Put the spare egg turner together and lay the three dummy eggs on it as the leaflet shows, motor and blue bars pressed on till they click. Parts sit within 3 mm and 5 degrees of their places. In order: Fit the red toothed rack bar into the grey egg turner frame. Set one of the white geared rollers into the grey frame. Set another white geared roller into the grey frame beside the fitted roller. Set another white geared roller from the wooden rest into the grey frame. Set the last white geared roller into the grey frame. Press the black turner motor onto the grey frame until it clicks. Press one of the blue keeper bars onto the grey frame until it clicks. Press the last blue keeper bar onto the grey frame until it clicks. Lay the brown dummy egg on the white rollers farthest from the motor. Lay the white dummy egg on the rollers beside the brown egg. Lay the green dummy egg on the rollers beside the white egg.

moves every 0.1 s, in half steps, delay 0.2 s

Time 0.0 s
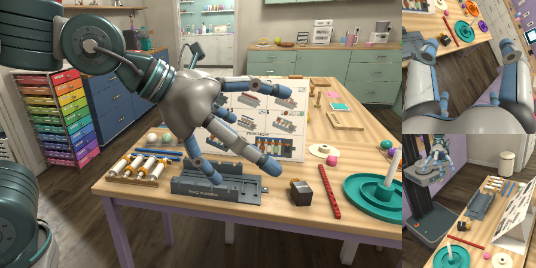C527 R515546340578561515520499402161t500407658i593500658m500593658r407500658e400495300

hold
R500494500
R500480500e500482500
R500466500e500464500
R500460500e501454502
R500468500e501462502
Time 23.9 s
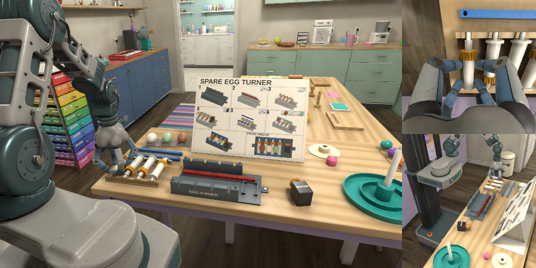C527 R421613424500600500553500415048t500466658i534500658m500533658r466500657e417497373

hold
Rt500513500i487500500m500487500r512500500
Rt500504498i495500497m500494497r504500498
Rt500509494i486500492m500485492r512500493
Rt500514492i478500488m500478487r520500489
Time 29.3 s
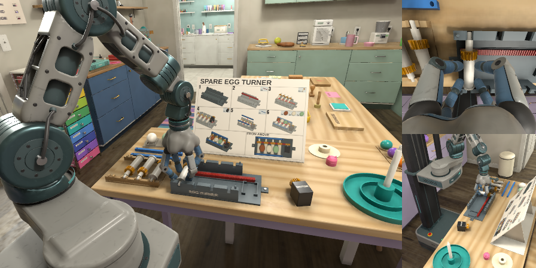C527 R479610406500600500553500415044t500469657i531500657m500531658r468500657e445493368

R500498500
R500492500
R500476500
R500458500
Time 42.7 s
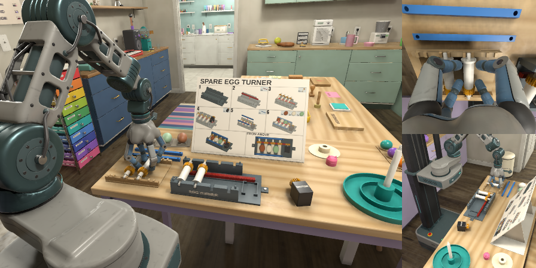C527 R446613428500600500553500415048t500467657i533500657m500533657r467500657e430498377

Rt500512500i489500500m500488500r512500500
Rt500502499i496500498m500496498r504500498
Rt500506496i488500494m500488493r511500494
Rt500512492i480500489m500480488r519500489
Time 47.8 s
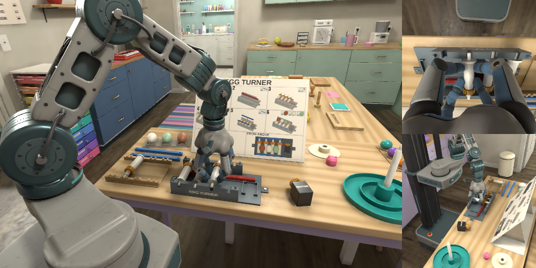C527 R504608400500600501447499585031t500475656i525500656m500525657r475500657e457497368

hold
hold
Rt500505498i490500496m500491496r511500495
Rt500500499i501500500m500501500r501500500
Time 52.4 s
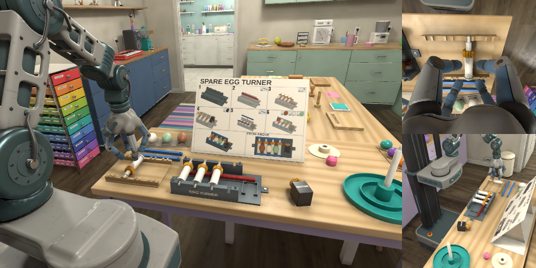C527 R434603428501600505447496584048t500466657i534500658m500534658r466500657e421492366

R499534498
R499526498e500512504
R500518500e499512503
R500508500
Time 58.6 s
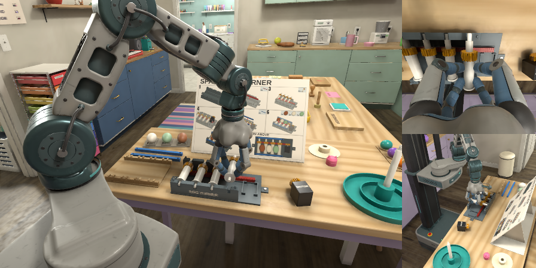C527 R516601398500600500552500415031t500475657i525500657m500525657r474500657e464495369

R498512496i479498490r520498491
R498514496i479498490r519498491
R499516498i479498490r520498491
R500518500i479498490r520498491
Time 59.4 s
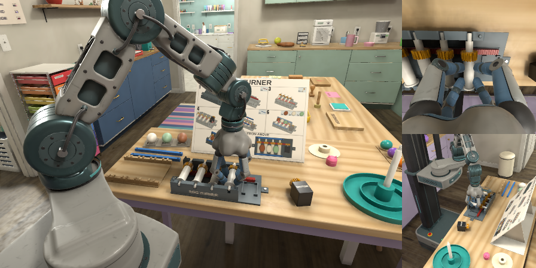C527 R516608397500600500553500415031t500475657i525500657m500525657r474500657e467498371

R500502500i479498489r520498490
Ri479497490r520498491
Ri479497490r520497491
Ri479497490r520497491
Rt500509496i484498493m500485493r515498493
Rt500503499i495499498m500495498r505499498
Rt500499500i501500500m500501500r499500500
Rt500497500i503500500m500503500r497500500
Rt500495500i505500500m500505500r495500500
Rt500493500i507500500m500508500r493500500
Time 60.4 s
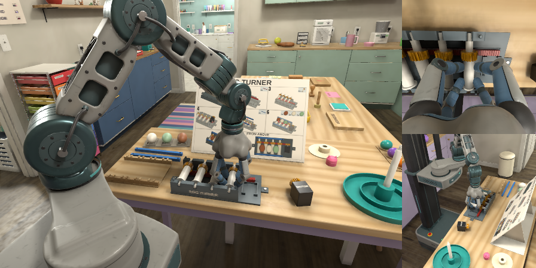C527 R516610397500600500553500415034t500473657i527500658m500526657r473500657e467498371

Rt500494500i507500499r493500500
Rt500498500i503500500m500503500r498500500
hold
R500494500i499500500
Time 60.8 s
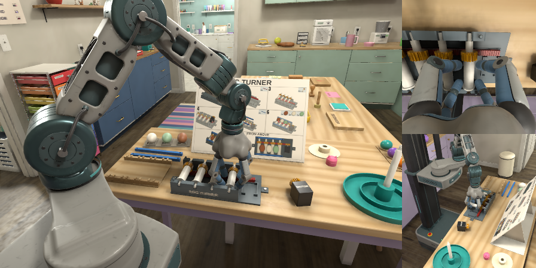C527 R516610397500600500553500415049t500466657i535500657m500534658r465500657e467498371

R500484500i499500500
R502466499
R507448497501498497500
R535442485507492486500
R565446469511486471500
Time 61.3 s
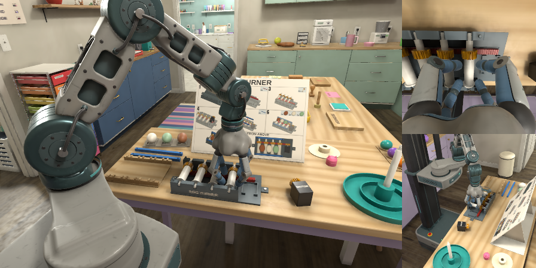C527 R516606397500600500553500415048t500467657i534500657m500534658r466500657e466497370

R583462459511476451500
R586478458511468436500
R586488458506472430500
R584492458501480434500e492510471
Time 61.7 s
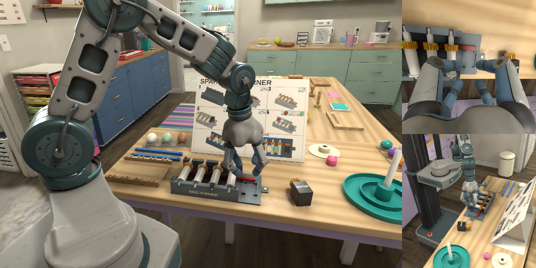C527 R529596392520598507561493421048t500467657i534500657m500534658r466500657e460492363

R567496468498488451500
R545498478498496470500
R524502489
R509502496
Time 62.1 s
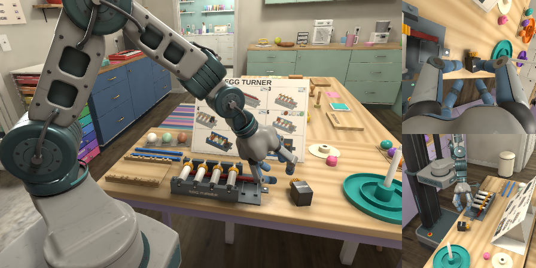C527 R546593384558580516565466432048t500467657i533500657m500534658r467500657e458492357

hold
hold
hold
hold
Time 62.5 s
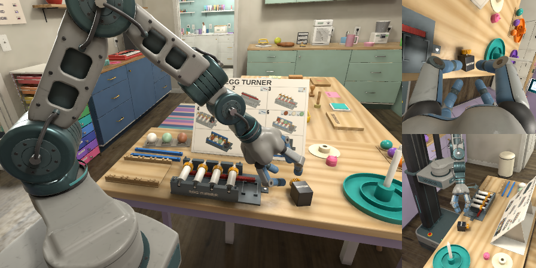C527 R550593382562577515563463432048t500467657i533500657m500534658r467500657e459493357

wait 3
R507502501498500505500t500487500i513500500m500512500r487500500
R516502502496500515500t500485500i515500500m500515500r485500500
R531506506491498530500t500488500
R542508506491500543500r494500500
R548512505488500551500
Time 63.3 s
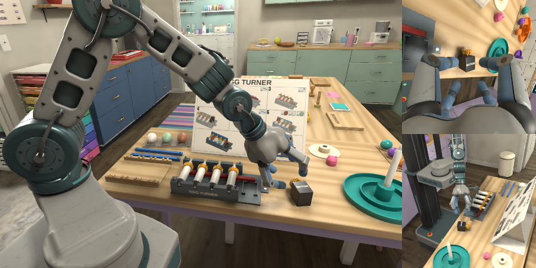C527 R552594383553584513567468433074t500453657i546500657m500546658r454500657e464494359

R550516504487500556500
R545524504486500557500
R541534504487500554500
R525542502492500536500
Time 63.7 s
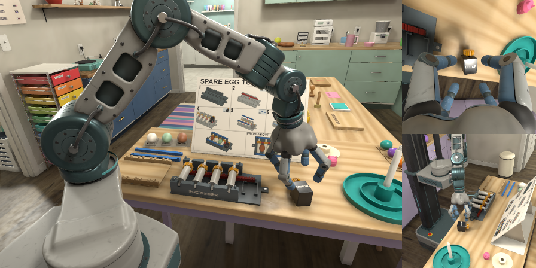C527 R560597383522597505574487435078t500452657i548500657m500549658r452500657e480499365

R511546500497500517500
R500538500
R500528500
R500518500
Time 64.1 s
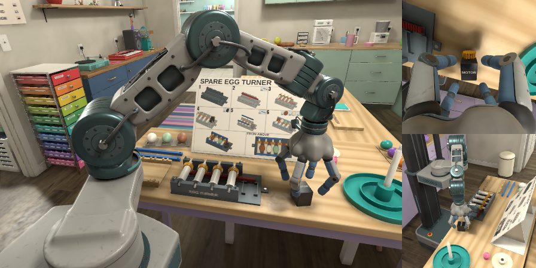C527 R564606383499600500576500435078t500452657i548500657m500549658r452500657e500509369

R500510500
hold
hold
hold
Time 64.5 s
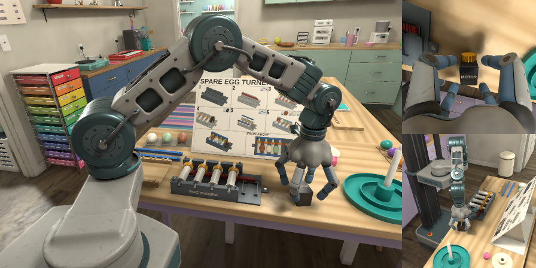C527 R564610384500600500576500435078t500452657i548500657m500549658r452500657e502511369

Rt500505500i494500500m500494500r505500500
Rt500511500i488500500m500488500r511500500
Rt500511500i488500500m500488500r511500500
Rt500511500i488500500m500488500r511500500
Rt500499500i499500500m500498500r504500500
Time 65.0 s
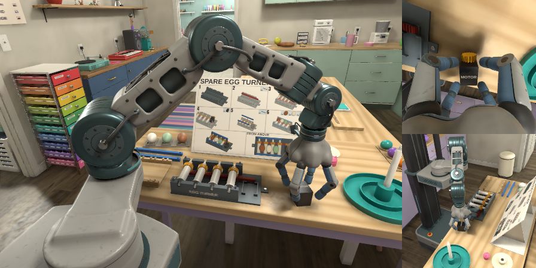C527 R564610384500600500576500435063t500459657i541500657m500541658r458500657e502511369

Rt500507498i489500496m500488496r511500497
Rt500515494i477500490m500476490r522500491
Rt500521492i469500486m500469486r530500487
Rr530500487
R500494500t500519493
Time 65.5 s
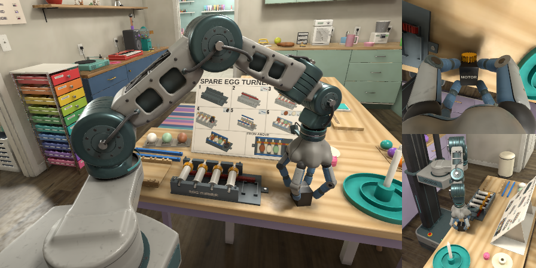C527 R564610384500600500576500435056t500462657i537500657m500537658r462500657e502511369

R500486500
R500470500
R498452501501500497500e476484495
R492426501502502490500
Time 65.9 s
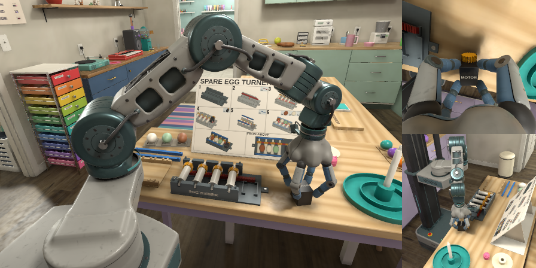C527 R564608384500600500576500435055t500463657i537500657m500537657r462500657e501510369

R478414505505506482500
R457430512510510467500
R436456519515516459500
R407476528516524471500
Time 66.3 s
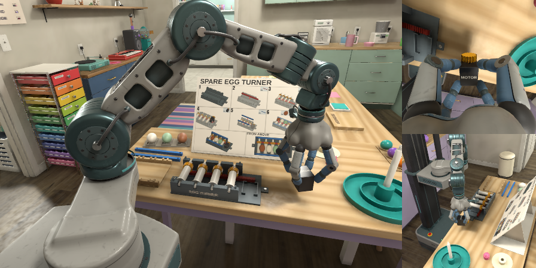C527 R562593385510599503574494433055t500463657i537500657m500537657r462500657e486500367

R391492535514530496500
R394512538500530529500
R409528536487522550500
R442546523486514543500
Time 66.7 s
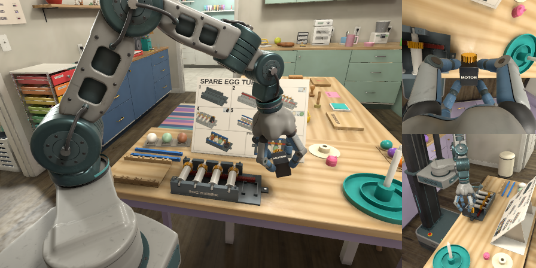C527 R545588390527596509561491421055t500463657i537500657m500537657r462500657e467493364

R472556510491506524500
R488546503498502510500
R496526502
R500510500
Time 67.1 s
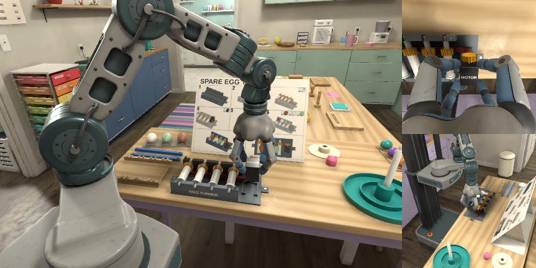C527 R531597395501600500553499415055t500463657i537500657m500537657r462500657e472496370

hold
hold
hold
hold
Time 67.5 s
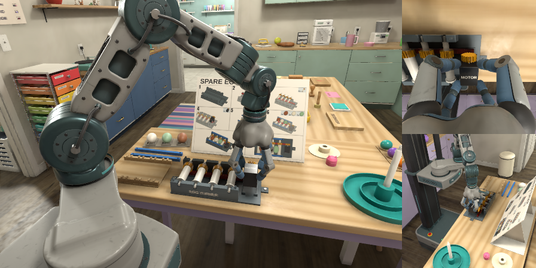C527 R530601395500600500552500415055t500463657i537500657m500537657r462500657e474498370

R500500500
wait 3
R503508497506500504500
R504516494512500508500e519514483
R506518493515500509500e525514482
R502516495512500508500
R504514498507500506500
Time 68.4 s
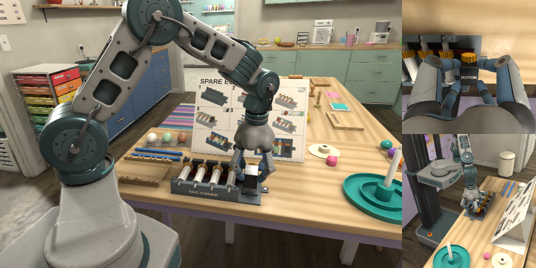C527 R531603395496600506552507415055t500463657i537500657m500537657r462500657e477499368

R501510497
R502504495
R504502494
R504500498492500501500
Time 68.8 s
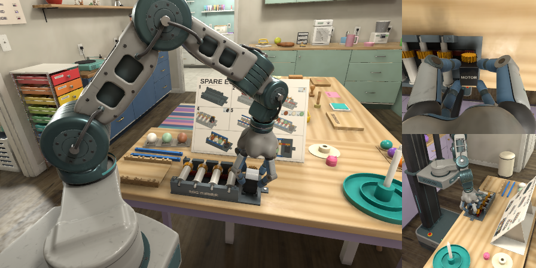C527 R531606394493599510552512415055t500463657i537500657m500537657r462500657e479500367

R504502505486500502500
R500504504486500493500
R495504502490500483500
R492504501495500485500
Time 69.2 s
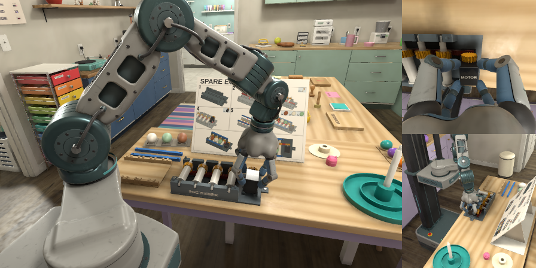C527 R531606394492600505552509415055t500463657i537500657m500537657r462500657e480501369

R496504502t500518493i471499488r530499487
hold
hold
Ri471499488r530499487
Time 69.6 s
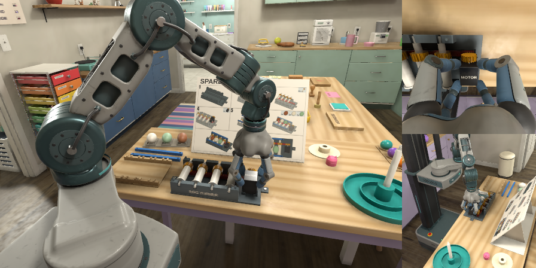C527 R530607395500600501553501415055t500463657i537500657m500537657r462500657e476501371

Ri471499488r530499487
Ri471499488r530499487
R500504500t500524490i463499481m500462481r538499480
R500512500t500525489i461499480m500461479r540499479
R500516500i460499479r540499478
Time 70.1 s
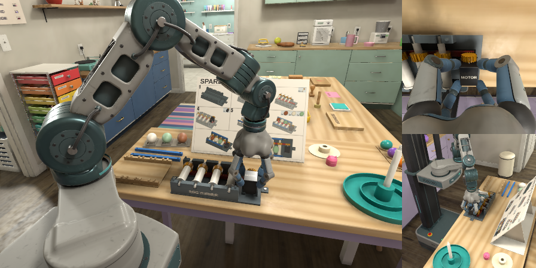C527 R530607395500600501553501415055t500463657i537500657m500537657r462500657e476501371

R500520500t500525489i460499479m500460479r540499479
R500522500i461499479r539499479
hold
R501516497
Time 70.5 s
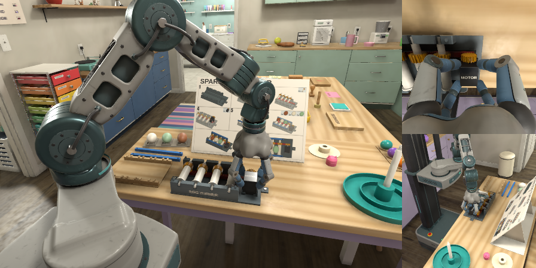C527 R530608395501600501553500415054t500464656i536500657m500536657r463500657e476501371

R501508497
R499500498
R499494498
R499492498
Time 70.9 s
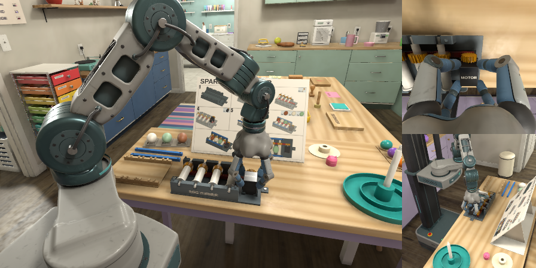C527 R530608395500600500553500415054t500463656i536500657m500536657r463500656e476501371

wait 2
Rt500513496i479500492m500479492r521500493
Rt500501500i500500499m500501500r501500500
Rt500498500i502500500m500502500r498500500
R501494497t500496500i503500500m500503500r496500500
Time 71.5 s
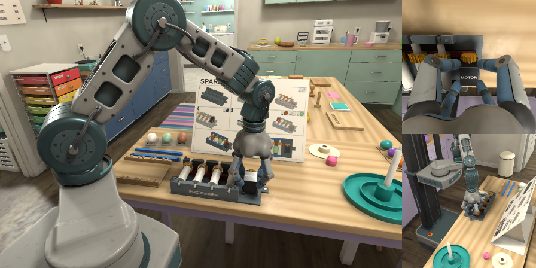C527 R530608395500600500553500415056t500463657i538500657m500538657r462500657e476501371

Rt500495500i505500500m500506500r495500500
Rt500494500i506500500m500506500r495500500
Ri504500500m500504500r497500500
Rt500499500
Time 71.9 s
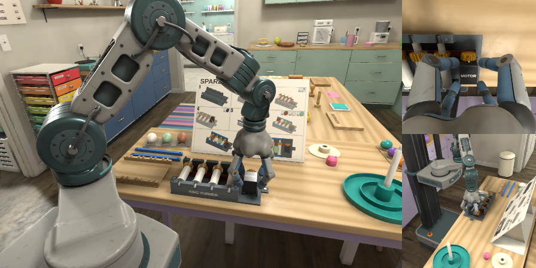C527 R530607395500600501553501415066t500458657i542500657m500542657r457500657e476500371

R500498500t500500501
R500492500
R498476501
R496456502
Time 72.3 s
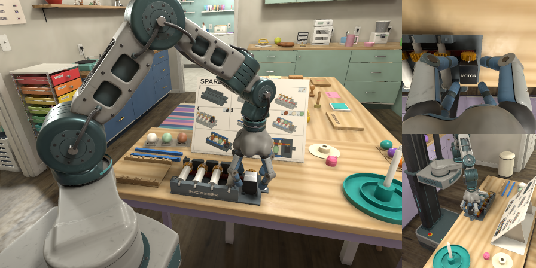C527 R530607395500600501553501415071t500455657i545500657m500545657r455500657e476500371

R480446509504500494500
R450452524509500481500
R426466535517500469500
R420476536524500461500
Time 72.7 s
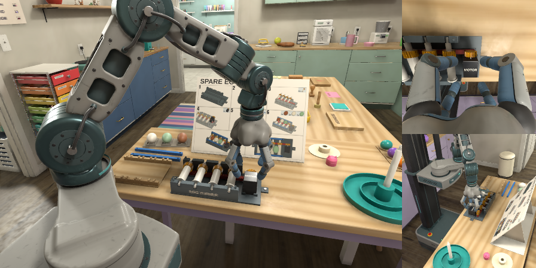C527 R528598396504600503552501415071t500455658i545500657m500545657r455500657e471496369

R418482536531500460500
R410486540536500462500
R401490544538498468500e409488442
R397494548541496473500
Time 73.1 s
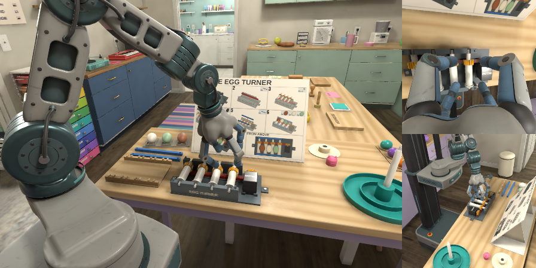C527 R511593405531593522553502415071t500455658i545500657m500545657r455500657e447489360

R393498550544494481500
R391500555545492487500
R387502556540490497500e471510489
R385504557532488508500e475516493
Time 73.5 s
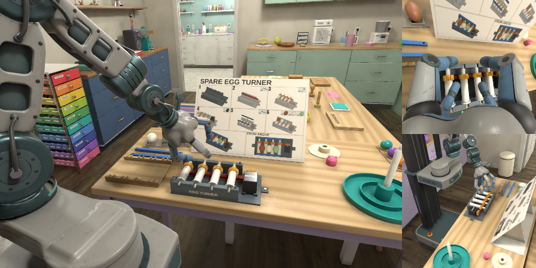C527 R489591416545575549557518420071t500455658i545500657m500545657r455500657e431487350

R385508557524488515500
R386510559519486522500
R391514559513486525500
R395512555508488523500
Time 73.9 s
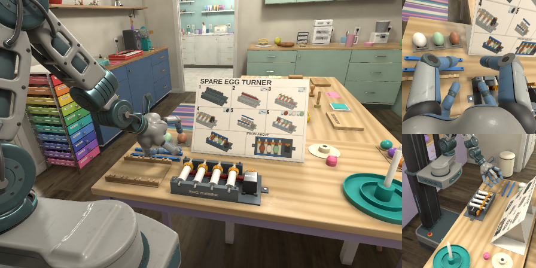C527 R464592429536565568561539431071t500455658i545500657m500545657r455500657e425489350

R411512546506490519500
R438510532504492514500
R466506517501496508500
R488500507502498504500
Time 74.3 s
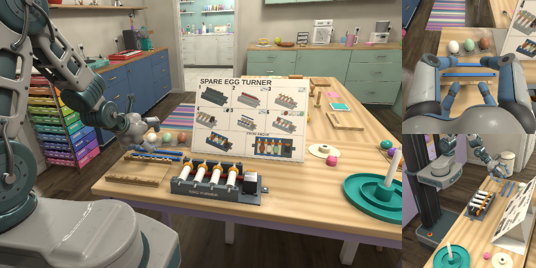C527 R443595440520564574559552438071t500455658i545500657m500545657r455500657e421491355

hold
R502500499
hold
hold
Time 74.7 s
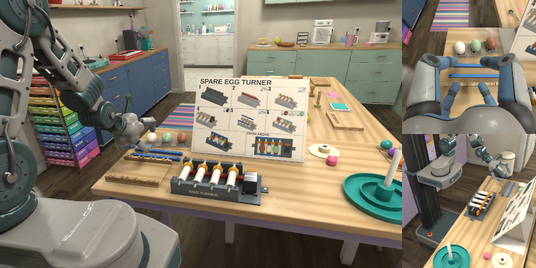C527 R441595441518564574558554439071t500455658i545500657m500545657r455500657e420492356

hold
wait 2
R502500504490500502500t500513500i489500500m500488500r511500500
R502502510476500506500
R504506520457500510500t500513499i489500500m500488500r511500500
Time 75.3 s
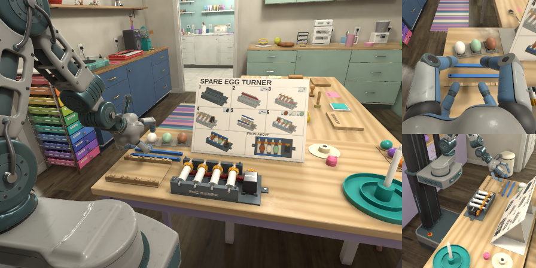C527 R441596441517565574558554439070t500455658i545500657m500544657r456500657e420492356

R507512525440500513500t500508500i488500500m500488500r511500500
R510514528430500515500i490500500m500495500r510500500
R509520526427500517500t500505500i495500500m500495500r504500500
R508532523429500518500t500502500i499500500m500498500e539552618
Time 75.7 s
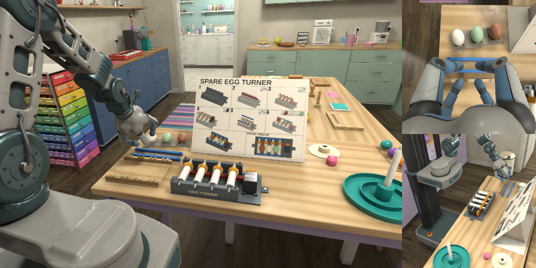C527 R441598445512587547554534423039t500471658i530500657m500529658r470500657e421491361

R506546519439500516500t500508497i490500496m500488496r509500496
R502558510463500510500t500501500i498500500m500498500r503500500
R502562504486500504500t500506497i491500496m500491496r509500496
R499552498498500501500t500498501i503500502m500503502r498500502
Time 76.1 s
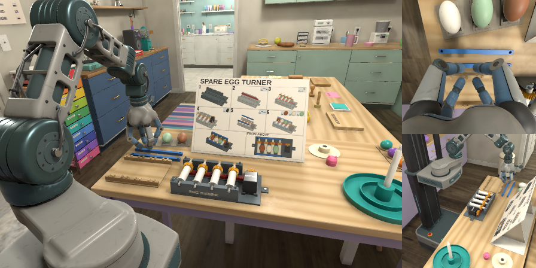C527 R443606448501600503552502415026t500477656i523500656m500522656r477500656e428500384

R500538500
R503524501m500505502
R502514499
hold
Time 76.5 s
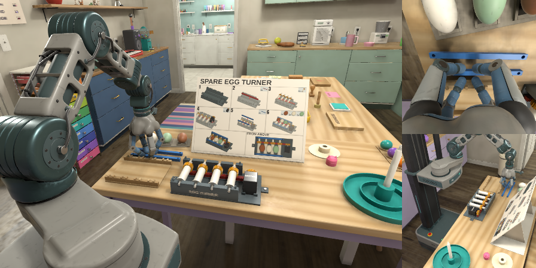C527 R443616448500600499552499415027t500476657i523500657m500522657r477500657e431507392

Rm500503501
hold
hold
hold
Rt500504500i495500500m500496500r505500500
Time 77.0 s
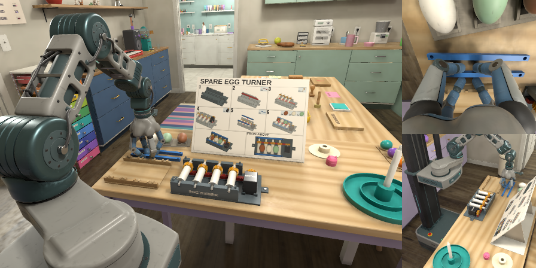C527 R443617448500600500552500415030t500476657i524500657m500524657r476500657e431507393

Rm500495500
Rt500505500i495500500m500495500r505500500
Rt500505500i495500500m500495500r502500500
Rt500502499i496500498m500496498r504500498
Rt500507495i487500493m500487493r514500493
Rt500513493i479500488m500479488r522500488
